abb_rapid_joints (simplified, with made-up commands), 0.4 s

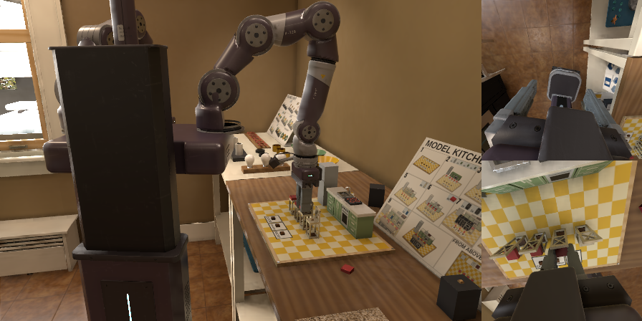R joints 84 36 31 125 0 -12 -8, 87 -421 85, 0 0 -100, -97 -26 0, 23. L joints -13 37 19 97 0 28 13, 452 98 163, 0 0 -100, 0 -100 0, 94. Torso joints 820. Base. Camera -847 -325 493, 96 9 -28, 8 -100 -2
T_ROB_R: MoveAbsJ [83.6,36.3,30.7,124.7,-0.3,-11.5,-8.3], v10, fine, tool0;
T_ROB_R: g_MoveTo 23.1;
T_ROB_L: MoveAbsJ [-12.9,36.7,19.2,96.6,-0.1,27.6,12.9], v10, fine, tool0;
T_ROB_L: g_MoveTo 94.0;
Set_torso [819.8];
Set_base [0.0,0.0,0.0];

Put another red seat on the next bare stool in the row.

T_ROB_R: MoveAbsJ [83.1,37.8,31.3,123.4,0.8,-12.7,-8.3], v30, fine, tool0;
T_ROB_R: g_MoveTo 11.1;
